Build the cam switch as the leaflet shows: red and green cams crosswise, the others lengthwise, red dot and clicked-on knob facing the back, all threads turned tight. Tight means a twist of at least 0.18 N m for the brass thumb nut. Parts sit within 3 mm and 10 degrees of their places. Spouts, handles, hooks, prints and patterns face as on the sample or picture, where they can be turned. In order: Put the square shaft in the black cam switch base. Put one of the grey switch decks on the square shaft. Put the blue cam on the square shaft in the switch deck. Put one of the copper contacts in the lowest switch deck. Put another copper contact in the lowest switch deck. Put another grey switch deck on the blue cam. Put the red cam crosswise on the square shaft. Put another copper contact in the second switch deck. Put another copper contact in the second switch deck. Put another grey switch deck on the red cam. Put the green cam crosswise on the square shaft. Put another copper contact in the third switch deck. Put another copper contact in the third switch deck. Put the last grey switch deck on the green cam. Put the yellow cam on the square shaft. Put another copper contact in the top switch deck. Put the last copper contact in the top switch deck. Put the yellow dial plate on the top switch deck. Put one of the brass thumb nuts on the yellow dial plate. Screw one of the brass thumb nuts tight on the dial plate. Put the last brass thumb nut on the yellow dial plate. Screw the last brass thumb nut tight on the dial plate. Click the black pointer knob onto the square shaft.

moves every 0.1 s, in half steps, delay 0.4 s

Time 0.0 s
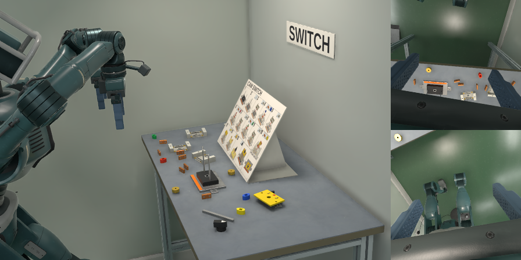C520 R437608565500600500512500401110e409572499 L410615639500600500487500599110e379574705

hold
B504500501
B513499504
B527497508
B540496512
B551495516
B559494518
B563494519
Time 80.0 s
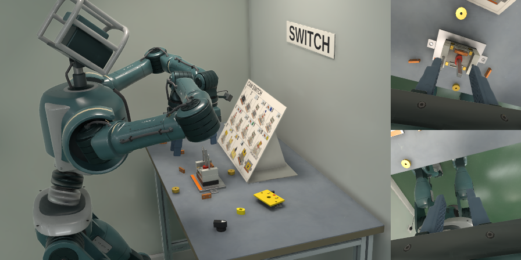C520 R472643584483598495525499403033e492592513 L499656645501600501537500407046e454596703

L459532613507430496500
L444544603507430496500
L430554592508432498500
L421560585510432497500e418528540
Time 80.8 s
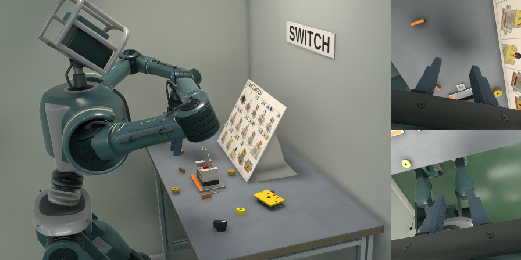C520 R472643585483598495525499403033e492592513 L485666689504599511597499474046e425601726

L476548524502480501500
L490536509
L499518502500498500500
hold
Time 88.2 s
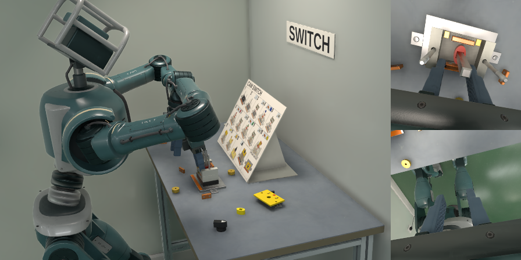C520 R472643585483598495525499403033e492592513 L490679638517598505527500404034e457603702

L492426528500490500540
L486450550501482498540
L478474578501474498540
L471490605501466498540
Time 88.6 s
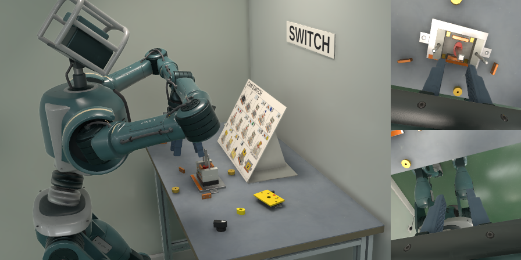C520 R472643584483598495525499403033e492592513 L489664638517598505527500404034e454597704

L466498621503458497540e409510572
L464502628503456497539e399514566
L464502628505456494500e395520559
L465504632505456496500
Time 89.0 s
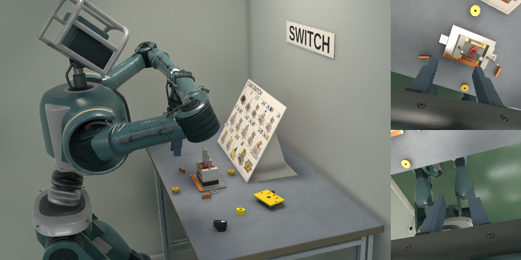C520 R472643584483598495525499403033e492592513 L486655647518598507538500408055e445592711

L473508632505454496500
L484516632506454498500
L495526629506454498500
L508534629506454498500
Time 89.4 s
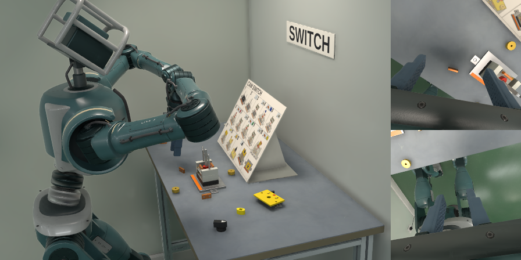C520 R472643585483598495525499403033e492592513 L478655676518597515567499426095e424595725

L516540627506456498500e476516505
L521544625508456498500
L525544622508456498500
L525546622508456498500
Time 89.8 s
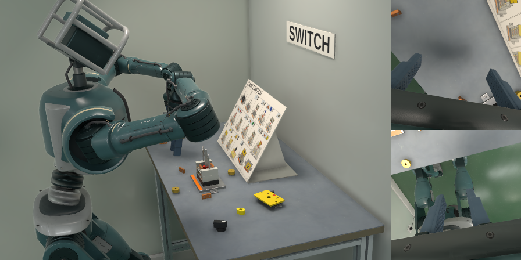C520 R472643584483598495525499403033e492592513 L475659703513597522588499452103e406603732

L526546620506458498500
L525546618506458500500
L522544600506464500500e550504491
L517546576506472498500e543502491
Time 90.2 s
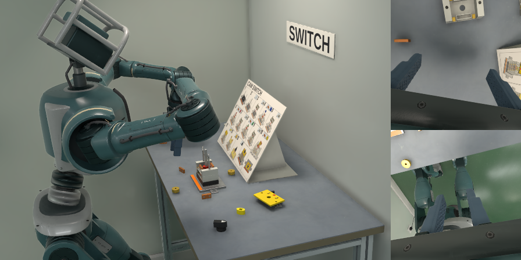C520 R472643584483599495525499403033e492592513 L480668729506596529598499483103e404606732

L515542548504484499500e531510493
L509538522502492499500e524512495
L504528507
hold
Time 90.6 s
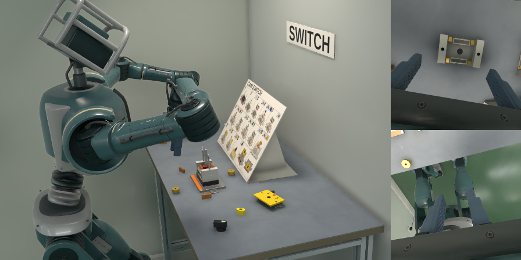C520 R472643585484599495525499403033e492592513 L483676750497595532600500508103e411608731

hold
L502500499
hold
L500506500
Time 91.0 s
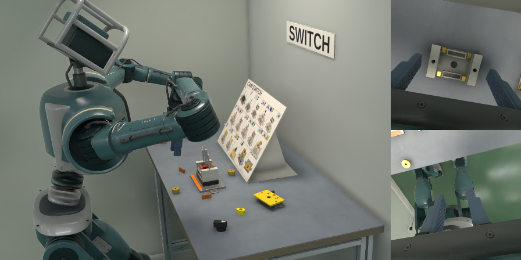C520 R472643585483599495525499403033e492592513 L485684757495594533599499517103e417610730

L499518498
L501530498502500499500
L501536498
L500532500
L500520500
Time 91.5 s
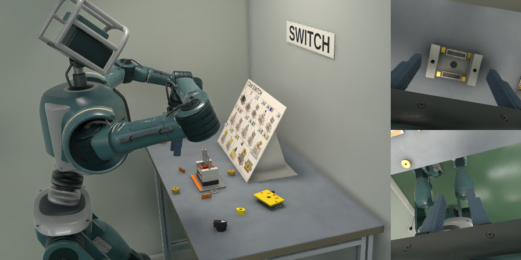C520 R472643584483598495525499403033e492592513 L485685757496594533599499516103e417610730

L500510500
hold
hold
hold
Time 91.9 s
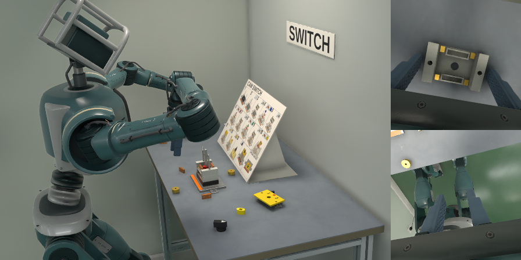C520 R472643585483598495525499403033e492592513 L485691757496594534599499517103e418613730

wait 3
L500500500500500500460
L500500500500500500460
L500500500500500500460
L500500500500500500460
L500500500500500500490
L500500500500500500490
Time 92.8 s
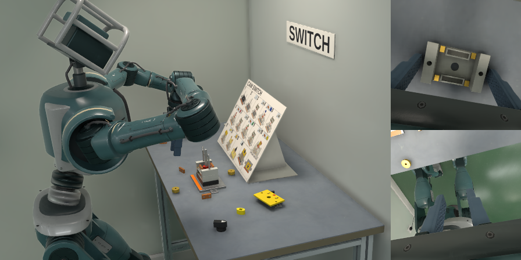C520 R472643585483598495525499403033e492592513 L485692756496594534599499516101e419613730

L500498500500500500490
L500488500
L499472498
L498446492500498500500
L497428484500494500500
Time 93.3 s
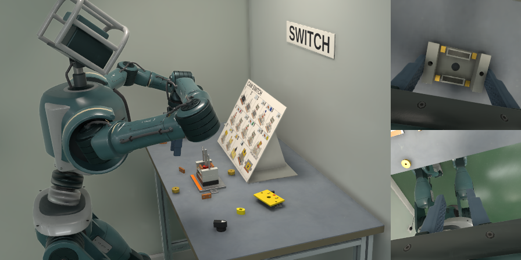C520 R472643585483598495525499403033e492592513 L485692756496594534599499517088e419613730

L494426460500484500500
L488438433500472500500e498472499
L482446405501460502500
L481448389499454502500
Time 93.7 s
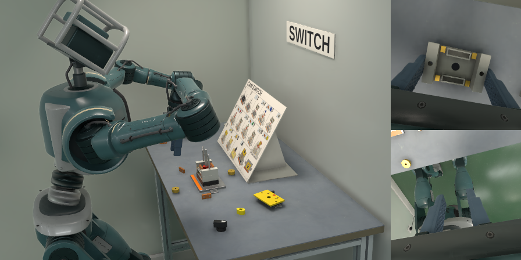C520 R472643585483598495525499403033e492592513 L485684755496594534598498517088e417611730

L480448379498450501500
L479450377500448500500
L480450379500448500500e529476487
L481450376498448501500e535472483
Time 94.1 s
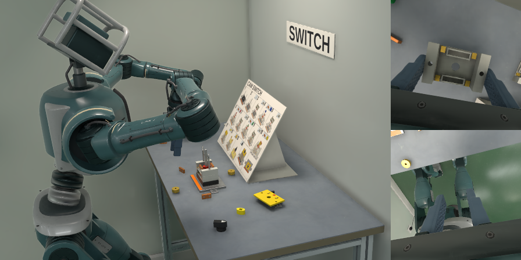C520 R472643585483598495525499403033e492592513 L482672740488594532592499538088e415606730

L487454374498448501500e542472479
L494460370499448502500e554472471
L508470368499448502500e564474464
L520480366498446501500e574478454
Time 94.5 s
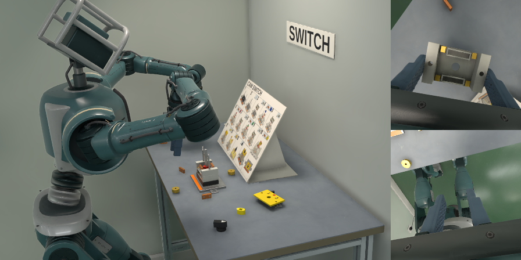C520 R472643585483598495525499403033e492592513 L478662718479594527576498565088e420602728

L532490367498446501500e577484449
L539498369498448501500e578488441
L544500370499448498500e576492435
L545502373499450498500e569496433
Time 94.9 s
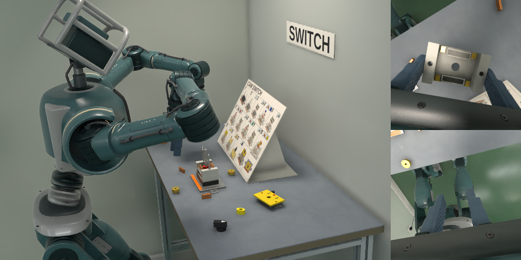C520 R472643585483598495525499403033e492592514 L477653689470594516543499590088e430596723

L544502378498452499500e563498433
L543504387498454501500e554500436
L535508408498464501500e542502445
L524518434498474499500
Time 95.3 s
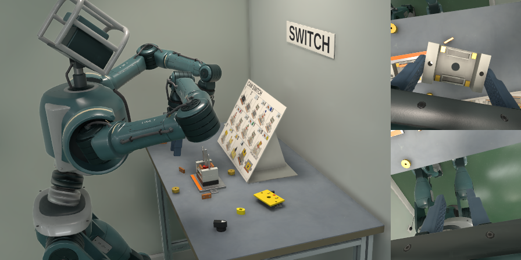C520 R472643584483598495525499403033e492592514 L485652662466594504507498600088e446593711

L514526464499486498500
L506528486500492500500
L503518495500498500500
hold
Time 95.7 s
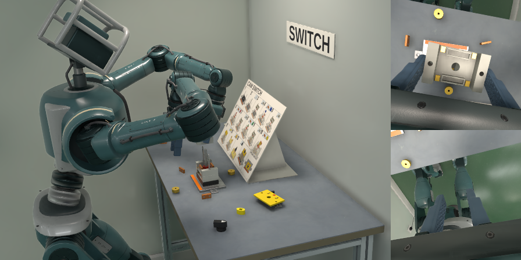C520 R472643584483599495525499403033e492592514 L493653641466594494479499598088e457593697

hold
L500500500
hold
hold
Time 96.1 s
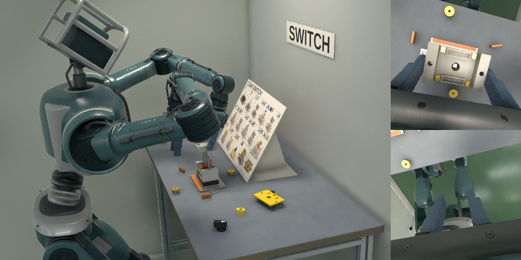C520 R472643585483598495525499403033e492592513 L494658638467594492474499597088e460596695

L498502501499500502500
L498508501
L501512502
L501516502
L500516500
L500518500
L500516500
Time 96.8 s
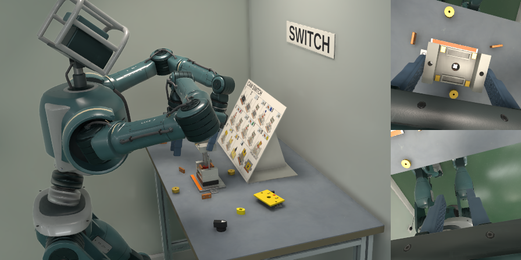C520 R472643585483598495525499403033e492592513 L494658638466594492474499597088e460596695

L500518500
L500516500
L500516500
L500514500
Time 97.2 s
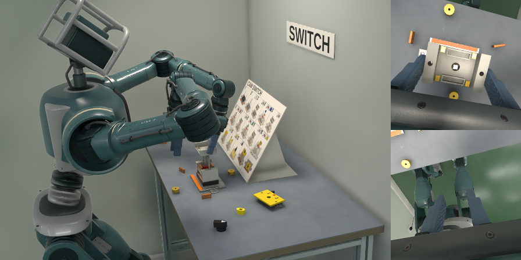C520 R472643585483598495525499403033e492592513 L494662638466594492474499597088e460598695

hold
L500502500
hold
hold
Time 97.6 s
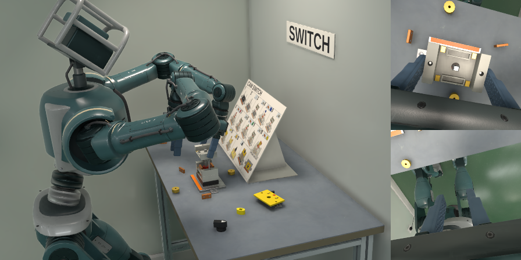C520 R472643585483598495525499403033e492592513 L494665639466594492474499597088e461600695

L500508500
L500518500
L500530500
L500534500e503508497
L500530500e503508497
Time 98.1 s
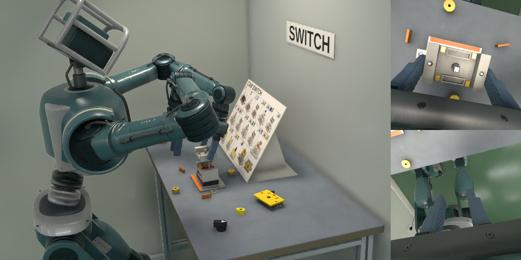C520 R472643585483598495525499403033e492592513 L494667638466594492474499597088e461601695

L502520499
L500512500
L500508500
hold
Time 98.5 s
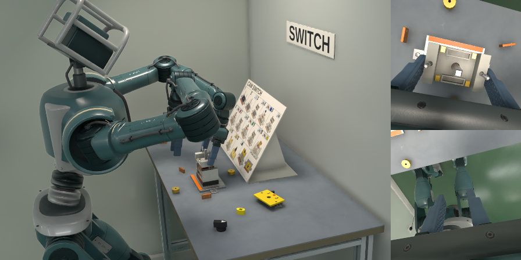C520 R472643585483599495525499403033e492592513 L494673638466594492474499597088e462603695

L500502500
hold
hold
L500502500500500500510
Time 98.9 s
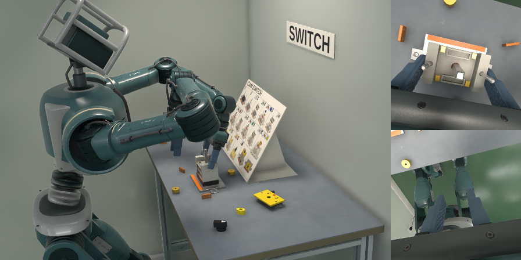C520 R472643585483598495525499403033e492592513 L495675638466594492474499597088e462604694

L500502500500500500507
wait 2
L500492500
L500482500
L500460500
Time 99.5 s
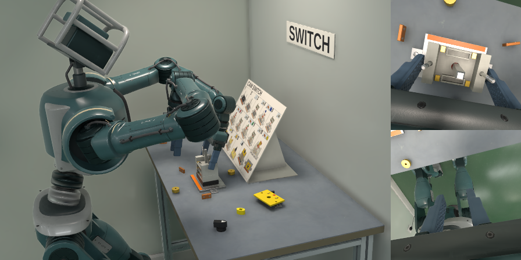C520 R472643585483598495525499403033e492592513 L495675639467594492474499597095e462604694

L500434500
L498420507500500500460
L495422516500504500460e484458509
L490440535500510500460
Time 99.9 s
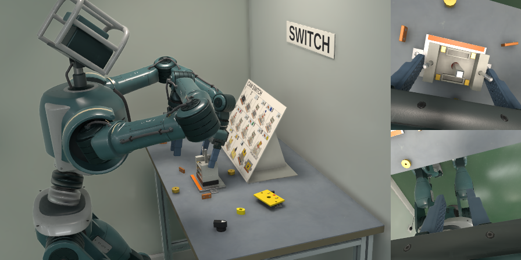C520 R472643585483598495525499403033e492592513 L495673638467594492474499597095e462604694

L485462559500516500460
L481482587500522500460
L475494610500530500467e451500559
L473500623501532502500e443500561
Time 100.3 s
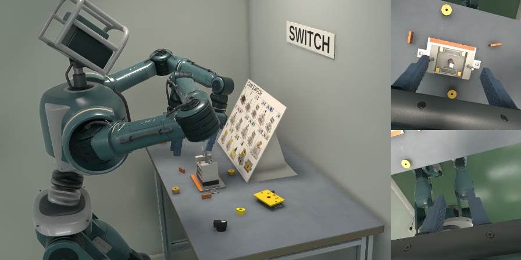C520 R472643585483598495525499403033e492592513 L494657641467594492476499597077e459597696

L470500626501534502500e439504560
L470502628500534500500e436508557
L470502626500534500500e434508551
L465504626502536499500
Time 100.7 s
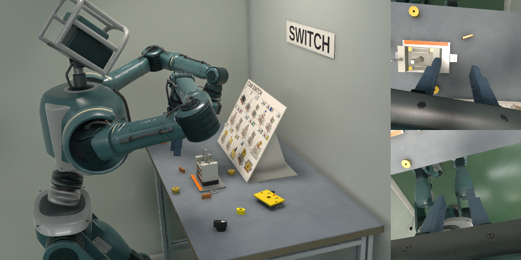C520 R472643585483598495525499403033e492592513 L489654660466594498494500600041e451594706

L458510624502536499500
L450518618502536499500
L442526612501534502500e416522540
L434532606501534502500e411526536
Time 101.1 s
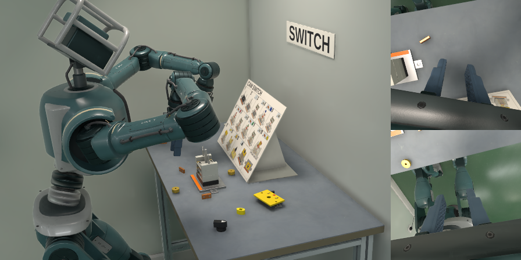C520 R472643585483598495525499403033e492592513 L484654683466594505515500599030e438596718

L430538601500534500500e404526529
L427542597500536500500
L427540596500536500500
L427540596502534499500
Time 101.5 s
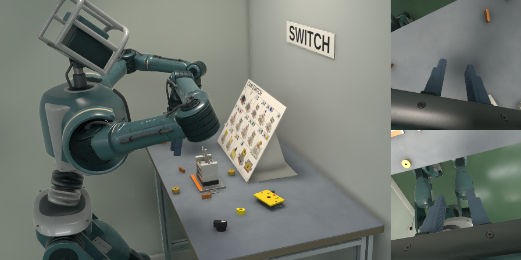C520 R472642585483598495525499403033e492592513 L472659710469594514542500591030e421600727

L425542598502534499500
L429542595500534500500
L431538590501532502500
L442540576501528502500
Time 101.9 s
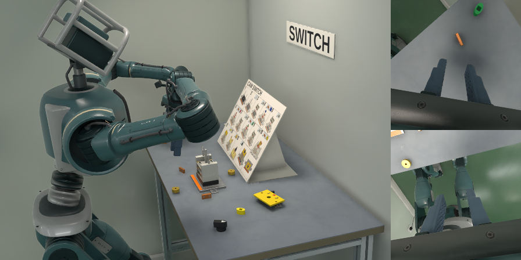C520 R472643585483599495525499403033e492593513 L459666728474594520561500579030e400607733

L455544558500522500500
L474542537502514499500
L487536519502506499500
L497524505
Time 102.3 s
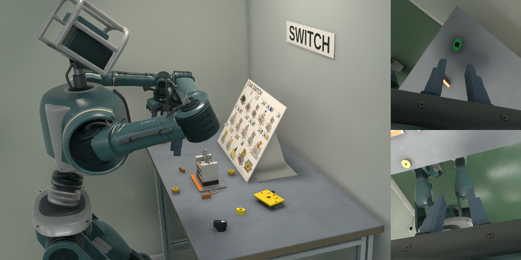C520 R472643585483598495525499403033e492592513 L442676750480594526579500561030e380616732

L500512500
hold
hold
hold
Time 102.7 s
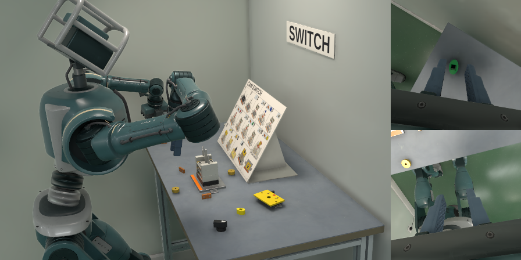C520 R472643585483598495525499403033e492592513 L438684756483594528584499554030e374619730

L502510499500498500500
L501522498500496500500
L499532498500496500500
L500536500
L500528500500498500500
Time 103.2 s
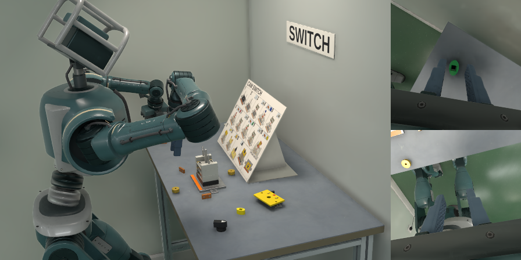C520 R472643585483598495525499403033e492592513 L438685756483594528584499554030e374618730

L500516500
hold
hold
hold
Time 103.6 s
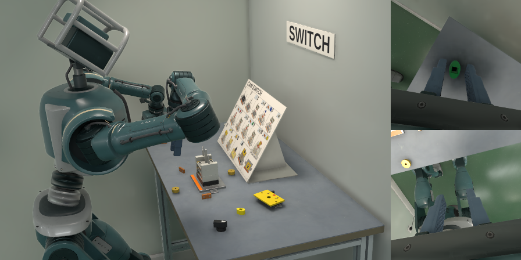C520 R472643585483599495525499403033e492592513 L438691756482594528583499556030e376618731

hold
hold
hold
L500500500500500500470
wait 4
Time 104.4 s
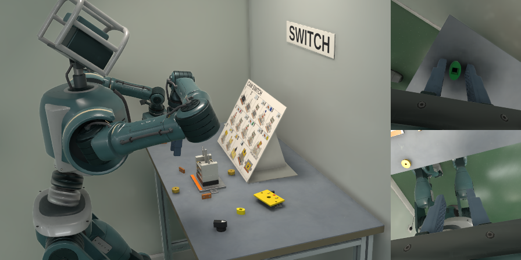C520 R472643585483598495525499403033e492592513 L438693756482594528583499556030e377618731

hold
L500498500
L500488500
L502474499
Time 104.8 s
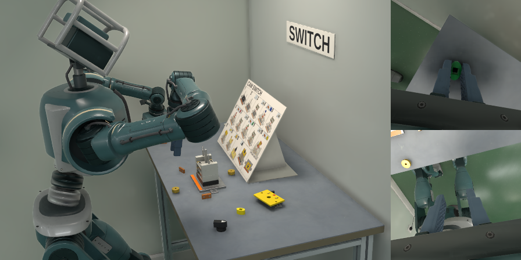C520 R472643585483598495525499403033e492592513 L438693756482594528583499556016e377618731

L503452495500502500500
L506436486500506500500
L515438466500516500500
L527450446500526500500
L541462421500538500500
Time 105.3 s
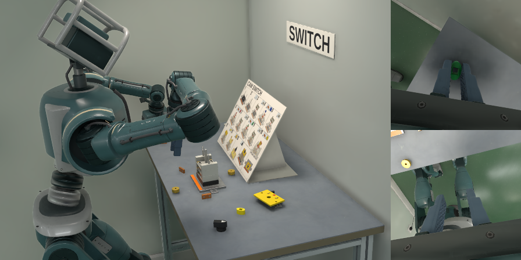C520 R472643585483598495525499403033e492592513 L438689756482594528583499556016e376618731

L552470403500546500500
L557474393500552500500
L557474391499552502500
L556474389498552501500e563476508
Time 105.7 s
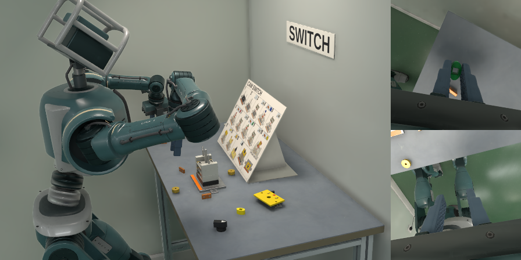C520 R472643585483598495525499403033e492592513 L442677748487594530590499544016e374618730

L558474388500552500500e573466507
L557472386500554500500
L556472389498552501500
L557474386498552501500
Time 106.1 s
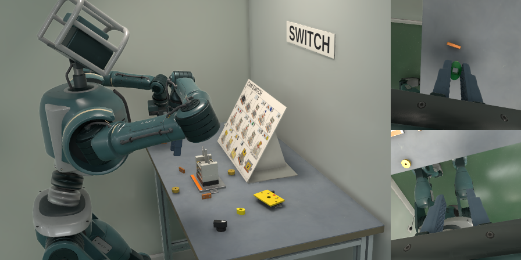C520 R472643585483598495525499403033e492592514 L452672728496594534599499513016e382615732

L557474386498552501500
L557472384499552498500e603458473
L557472384499552498500e600458465
L555472387498552501500e597462456
